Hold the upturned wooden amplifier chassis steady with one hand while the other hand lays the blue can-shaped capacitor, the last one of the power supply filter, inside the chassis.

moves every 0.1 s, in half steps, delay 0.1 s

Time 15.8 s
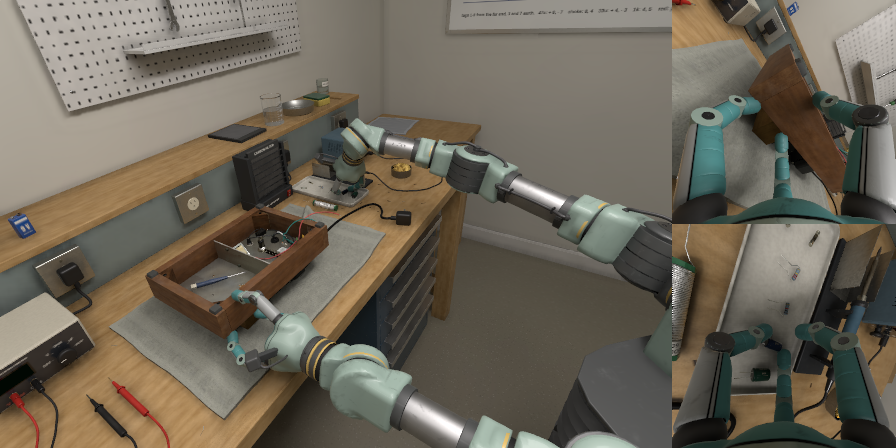C533 R494632504479583552565472571027t500479647i519511647m482511647e568594440 L449619361419503558498400502062t500544647i530479646m471479645e559614290

Rt500501500i496497500m500499500
Rt500502499i499500499m501499499
Rt500505498i495498498m506497498
Rt500502500i498499500m502499500
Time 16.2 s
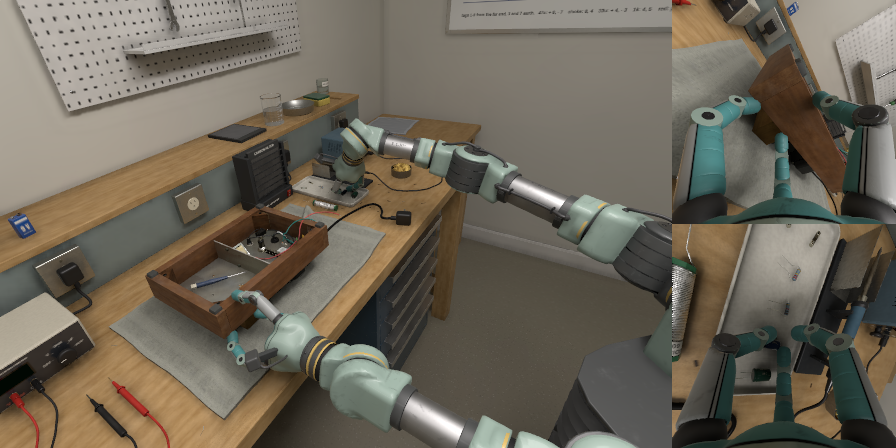C533 R493632503479583552565472571020t500482646i516509646m484509646e568594440 L449619361419503558498400502062t500544647i530479646m471479645e559614290

Rt500502499i496498499m503498499
Rt500505498i493496497m506497497
Rt500501500i499500500m501500500
Rt500502500i497498499m503498499
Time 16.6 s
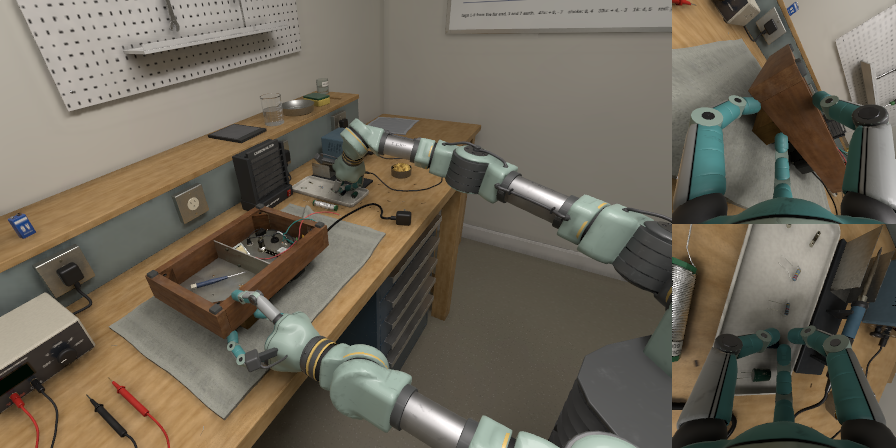C533 R493632503479583552565472571009t500487645i510506644m489506644e568594440 L449619361419503558498400502062t500544647i530479646m471479645e559614290

R507496496t500504499i496497498m505497498
R508496494t500497501i503502502m497502502
hold
Ri505503503
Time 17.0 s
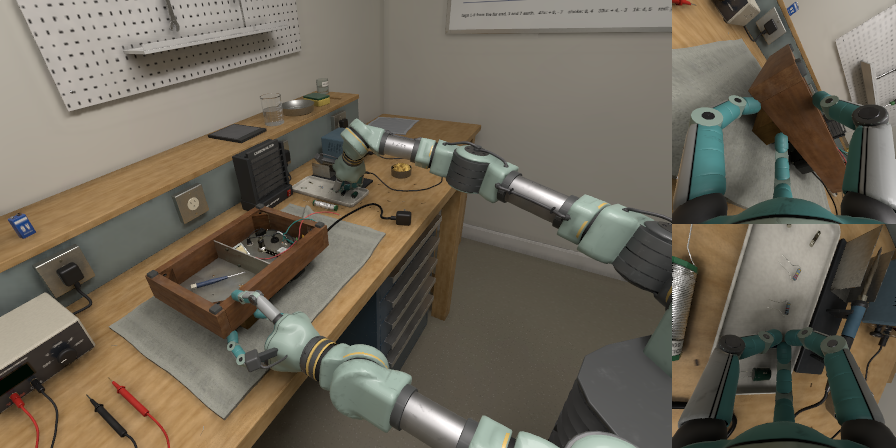C533 R494632503479583552565472571008t500487645i510506645m490506645e568594440 L449619361419503558498400502062t500544647i530479646m471479645e559614290

hold
Rt500498500i502501500m498501500
R503496495500496500500t500490500i509505500m491505500
R503496495499492502500t500489500i510506500m490505500
